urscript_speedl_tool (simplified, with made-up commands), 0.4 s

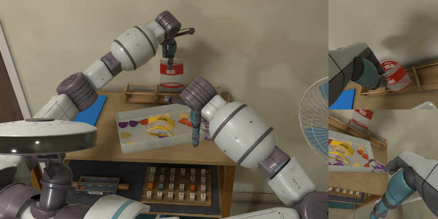R 104 758 942, 0 100 0, 38 0 93, 119, tips 21 -14 152, 30 130 154, 6 130 155. L -3 729 1391, 1 100 -7, 18 -7 -98, 0, tips 17 -46 154, 25 -64 155, 9 -56 81. Camera 947, -2 58 82, 100 4 0

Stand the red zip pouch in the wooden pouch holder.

right: speedl(in_tool([0.000, 0.000, 0.000, 0.00, 0.00, 0.00]), a=5)
right: rq_move(0)
right: set_thumb([0.000, 0.000, 0.000])
right: set_index([0.000, 0.000, 0.000])
right: set_middle([0.000, 0.000, 0.000])
left: speedl(in_tool([0.000, -0.064, -0.003, 0.01, 0.01, -0.19]), a=5)
left: rq_move(254)
left: set_thumb([0.000, 0.000, 0.000])
left: set_index([0.000, 0.000, 0.000])
left: set_middle([0.000, 0.000, 0.000])
